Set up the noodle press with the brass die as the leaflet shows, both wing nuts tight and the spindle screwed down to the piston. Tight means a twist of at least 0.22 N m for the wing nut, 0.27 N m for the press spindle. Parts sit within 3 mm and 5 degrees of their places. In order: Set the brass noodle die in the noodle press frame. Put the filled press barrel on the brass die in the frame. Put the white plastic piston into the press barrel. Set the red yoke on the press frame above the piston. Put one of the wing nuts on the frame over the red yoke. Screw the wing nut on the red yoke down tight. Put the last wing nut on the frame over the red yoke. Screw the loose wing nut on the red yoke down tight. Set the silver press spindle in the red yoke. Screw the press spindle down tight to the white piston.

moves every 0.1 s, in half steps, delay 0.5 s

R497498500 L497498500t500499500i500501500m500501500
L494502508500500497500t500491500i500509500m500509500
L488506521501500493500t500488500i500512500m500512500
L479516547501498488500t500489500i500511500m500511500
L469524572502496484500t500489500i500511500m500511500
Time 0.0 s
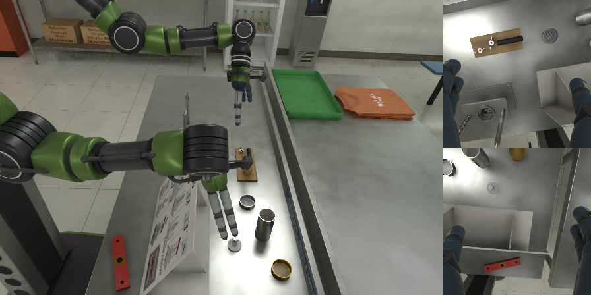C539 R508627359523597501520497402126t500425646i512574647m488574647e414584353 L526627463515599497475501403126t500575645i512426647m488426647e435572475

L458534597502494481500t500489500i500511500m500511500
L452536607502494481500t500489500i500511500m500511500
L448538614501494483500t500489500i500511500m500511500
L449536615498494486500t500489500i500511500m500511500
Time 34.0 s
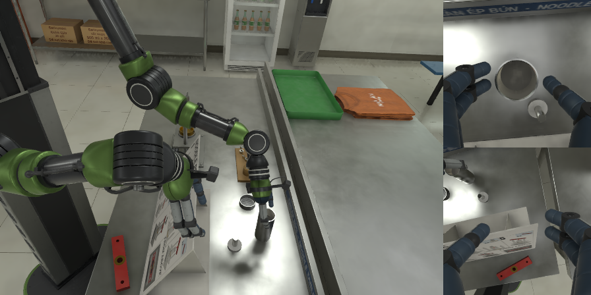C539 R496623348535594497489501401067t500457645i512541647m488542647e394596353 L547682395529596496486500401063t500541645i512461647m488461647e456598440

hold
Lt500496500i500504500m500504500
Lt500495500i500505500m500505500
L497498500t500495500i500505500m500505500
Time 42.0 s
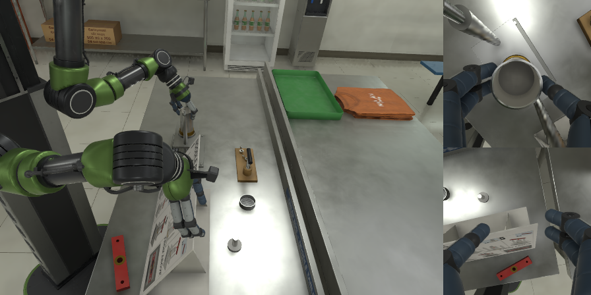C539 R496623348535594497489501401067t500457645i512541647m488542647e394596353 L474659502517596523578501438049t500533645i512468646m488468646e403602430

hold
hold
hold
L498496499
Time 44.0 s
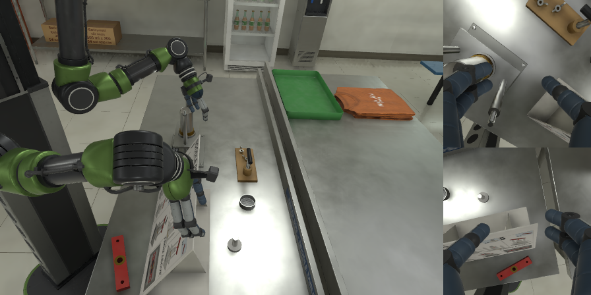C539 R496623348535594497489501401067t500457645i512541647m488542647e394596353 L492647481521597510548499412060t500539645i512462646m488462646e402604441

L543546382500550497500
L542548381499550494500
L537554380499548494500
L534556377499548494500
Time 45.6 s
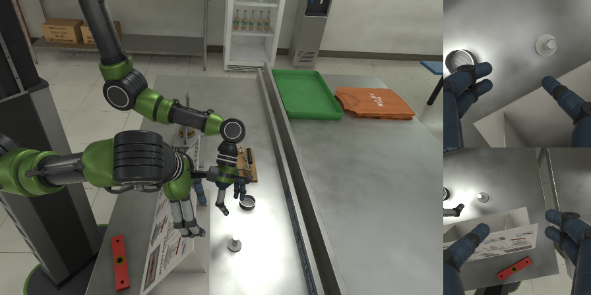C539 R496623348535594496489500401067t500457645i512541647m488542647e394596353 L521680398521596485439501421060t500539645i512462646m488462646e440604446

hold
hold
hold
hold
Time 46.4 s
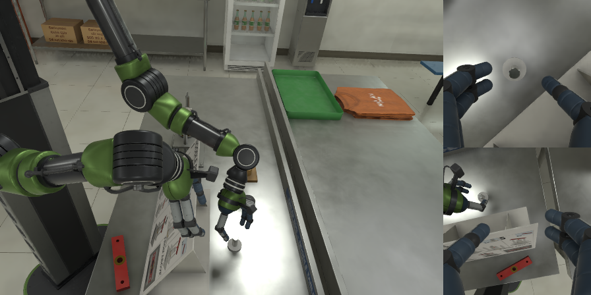C539 R496623349535594497489501401067t500457645i512541647m488542647e394596353 L522685384517597480425500434060t500539645i512462646m488462646e452599438

L497524500t500496499i500503499m500503499
L497526500t500499500i500502500m500502500
L497526500t500497500i500503500m500503500
L497524500t500490497i500509498m500509498
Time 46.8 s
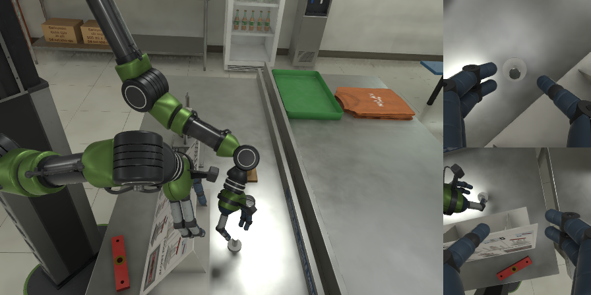C539 R496623348535594497489501401067t500457645i512541647m488542647e394596353 L522686384517597480425500434040t500529645i512472646m488472646e453599438

L497524500t500500501i500501500m500501500
L497522500t500494499i500505499m500505499
L497518500t500503502i500498501m500498501
L497512500
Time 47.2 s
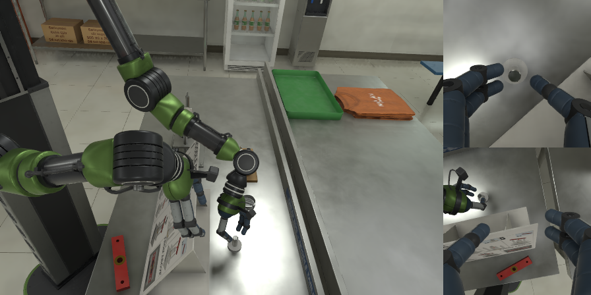C539 R496623348535594497489501401067t500457645i512541647m488542647e394596353 L522691384517597480425500434031t500524645i512476646m488477646e455597437

L497508500
hold
hold
hold
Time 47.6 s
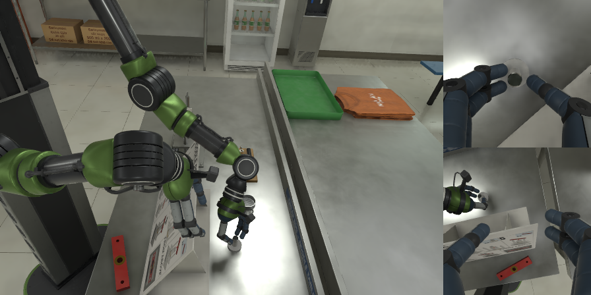C539 R496623348535594497489501401067t500457645i512541647m488542647e394596353 L522695384517597480425500434020t500519644i512481645m488482645e458596435

Lt500496500i500503500m500503500
Lt500495500i500504500m500504500
Lt500495500
Lt500495500i500504500m500504500
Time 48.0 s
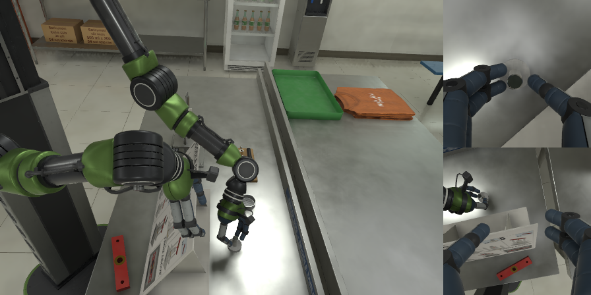C539 R496623348535594497489501401067t500457645i512541647m488542647e394596353 L522697384517597480425500434025t500522645i512480646m488480646e460595435

Lt500495500i500504500m500504500
Lt500495500i500504500m500504500
Lt500499500i500504500m500504500
Li500501500m500499500
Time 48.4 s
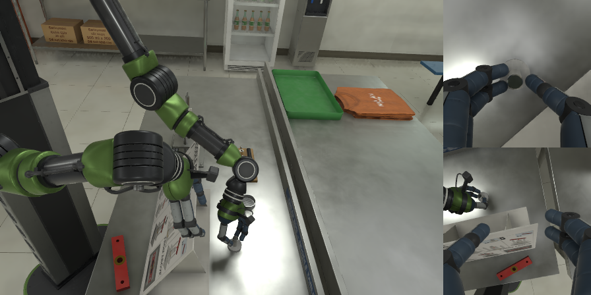C539 R496623348535594497489501401067t500457645i512541647m488542647e394596353 L522697384517597480425500434018t500517645i512483646m488483646e460595435

Lt500495498i500502499m500502499
Lt500490496i500504498m500505498
L497496500t500489496i500506498m500507498
L497488500t500493497i500505498m500506498
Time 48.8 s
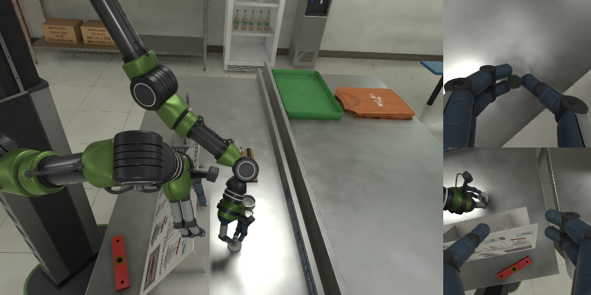C539 R496623348535594497489501401067t500457645i512541647m488542647e394596353 L522697384517597480425500434011t500514646i512486646m488486647e460595435

L498478503501496498500
L497466520501486498500i500506498m500507498
L494456541501476498500
L491444574501466498500t500493497m500507497
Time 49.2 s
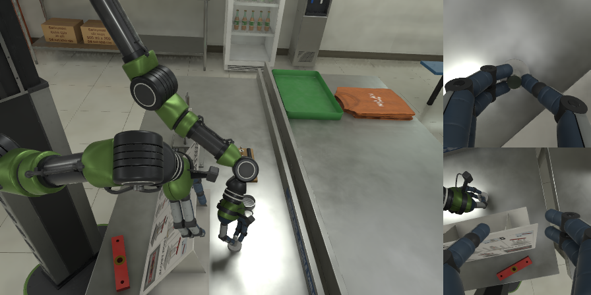C539 R496623348535594497489501401067t500457645i512541647m488542647e394596353 L522697384517597480425500434009t500512645i512486646m488486646e459595435

L489436600500460500500t500492497i500507498m500508497
L485434617500456500500t500491496i500507497
L482434625500456500500m500508497
L478438627500456500500
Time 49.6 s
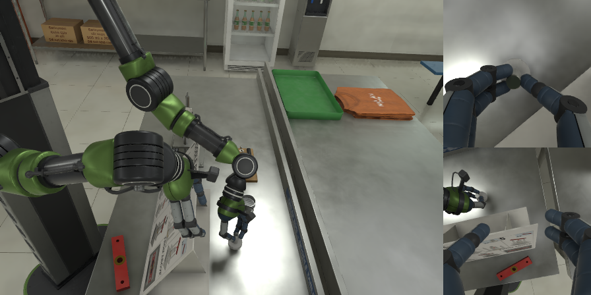C539 R496623348535594497489501401067t500457645i512541647m488542647e394596353 L523692386519597482430500429009t500512645i512487646m488486647e453599438

L476438626500456500500
L472438625502456501500
L470438624502456501500
L467438624502456501500
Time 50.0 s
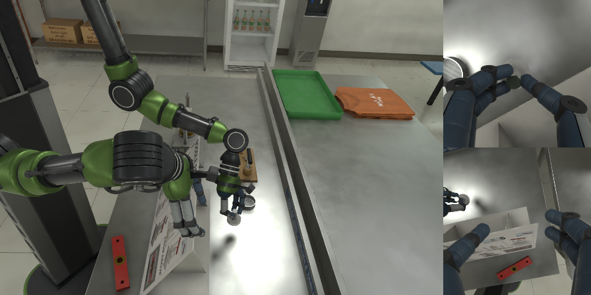C539 R496623349535594497489501401067t500457645i512541647m488542647e394596353 L521681405522597487449500414008t500512645i512487646m488486646e436605448

L465438624502456501500
L460436623503456500500
L459436622503456500500
L456436620501456498500
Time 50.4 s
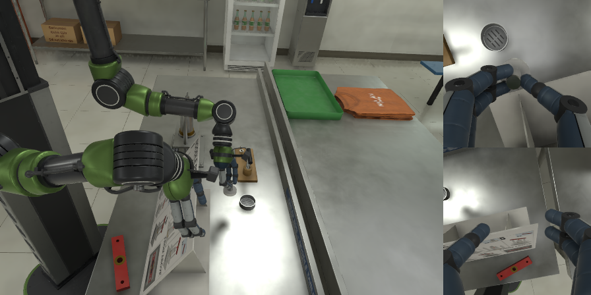C539 R496623348535594497489501401067t500457645i512541647m488542647e394596353 L516671426524597493472500404008t500511645i512487646m488486646e422606452

L452434617501456498500
L446434615501456498500
L442436614502458501500
L438438614502458501500
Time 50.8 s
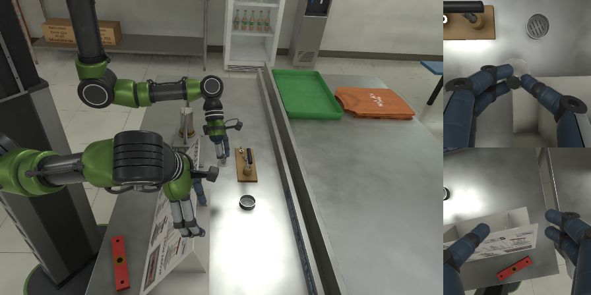C539 R496623348535594497489501401067t500457645i512541647m488542647e394596353 L510660448525597499498500400008t500511645i512487646m488486646e411606451

L433442613502456501500
L426450612502456501500
L418462609502456501500
L411478603503458502500
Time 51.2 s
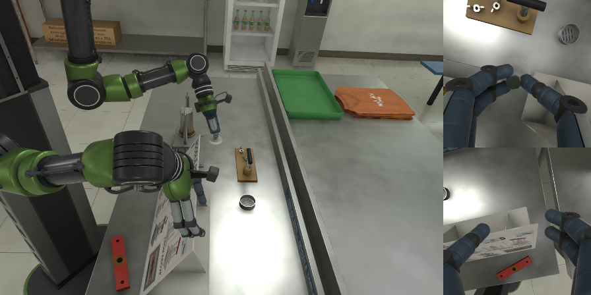C539 R496623348535594497489501401067t500457645i512541647m488542647e394596353 L502649468526597505523499403008t500511645i512487646m488486646e405605447

L409494594505460504500
L423506574506468505500
L441512553506476505500t500492497m500509496
L465510529
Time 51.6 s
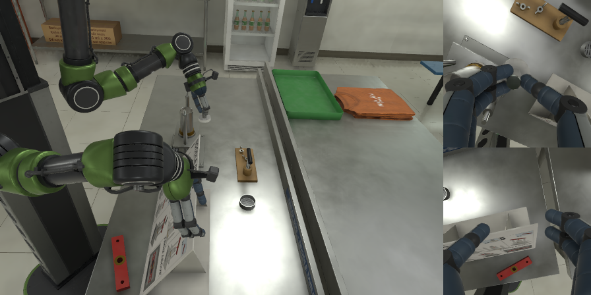C539 R496623348535594497489501401067t500457645i512541647m488542647e394596353 L490640487523597511547499412008t500511645i512487646m488486646e405605441

hold
hold
hold
hold
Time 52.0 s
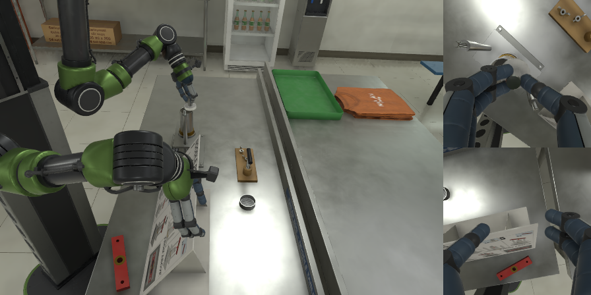C539 R496623348535594497489501401067t500457645i512541647m488542647e394596353 L476640500518597517564502423008t500511645i512487646m488486646e406604435

L497500500
L499504502
L500506500499500502500
L500508500
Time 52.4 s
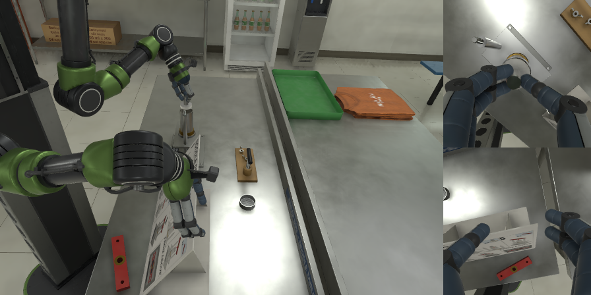C539 R496623348535594497489501401067t500457645i512541647m488542647e394596353 L475641502517597519566503425008t500512645i512487646m488486646e406604435

L498508499
L498510499
L498512499
L498512499
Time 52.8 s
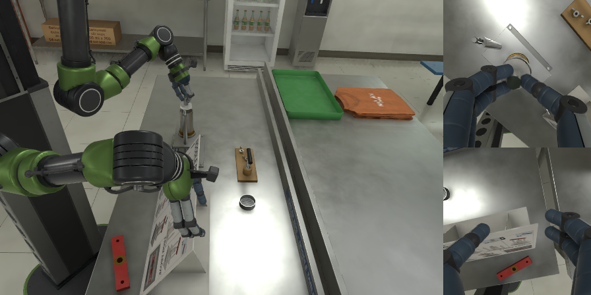C539 R496623348535594497489501401067t500457645i512541647m488542647e394596353 L475642502517597519566503425008t500512645i512487646m488486646e406604435

L497512500
L497512500
L497512500
L497514500
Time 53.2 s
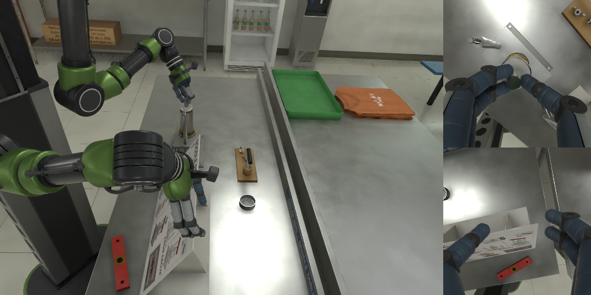C539 R496623348535594497489501401067t500457645i512541647m488542647e394596353 L475644502516597519566503425008t500512645i512487646m488486646e406604435

L497514500
L497514500
L497512500
L497512500
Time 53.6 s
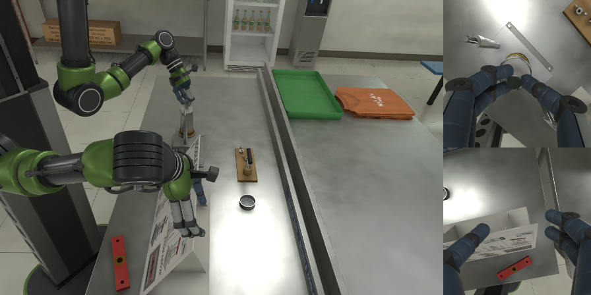C539 R496623348535594497489501401067t500457645i512541647m488542647e394596353 L475646502516597519566503425008t500512645i512487646m488486646e406604435

L497512500
L497512500
L497512500
L497512500
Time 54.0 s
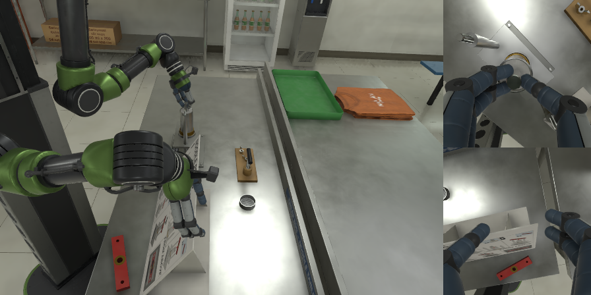C539 R496623348535594497489501401067t500457645i512541647m488542647e394596353 L475649502516597518566503425008t500512645i512487646m488486646e406604434

L497512500
L497512500
L497510500
hold
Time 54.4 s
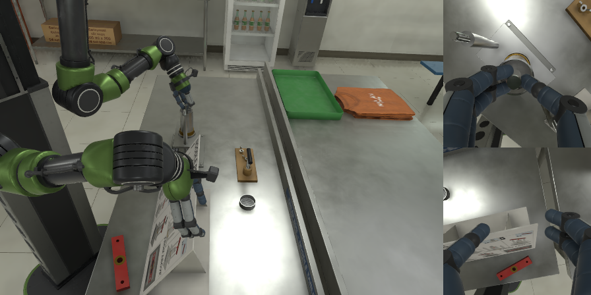C539 R496623348535594497489501401067t500457645i512541647m488542647e394596353 L475651502516597518566503425008t500512645i512487646m488486646e406604434

L497498500
hold
hold
hold
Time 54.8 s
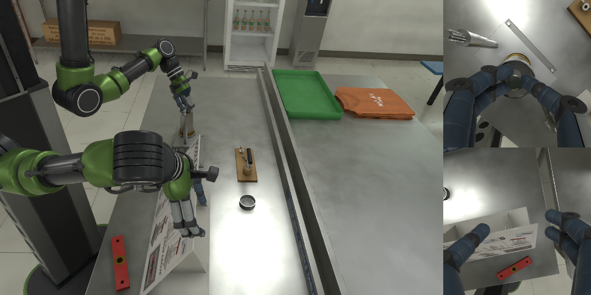C539 R496623348535594497489501401067t500457645i512541647m488542647e394596353 L475653502516597519566503425008t500512645i512487646m488487646e405604434

hold
hold
Lt500496499i500504499m500505499
Lt500499500i500501500m500501500
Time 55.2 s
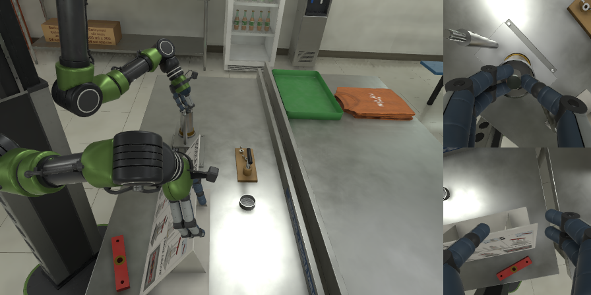C539 R496623348535594497489501401067t500457645i512541647m488542647e394596353 L475653502516597519566503425008t500512645i512487646m488487646e405604434

L498498499t500501500i500499500m500499500
Lt500503500i500497500m500497500
Lt500504500i500496500m500496500
Lt500509500i500492500m500492500
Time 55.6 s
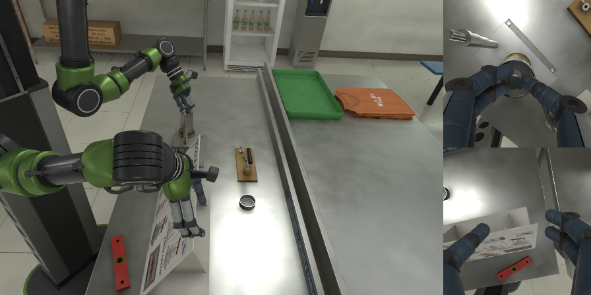C539 R496623348535594497489501401067t500457645i512541647m488542647e394596353 L475653502516597519566503425008t500512645i512487646m488486646e405604434

Lt500516500i500484500m500484500
Lt500520500m500483500
Lt500521500i500491500m500481501
Lt500520501m500482502
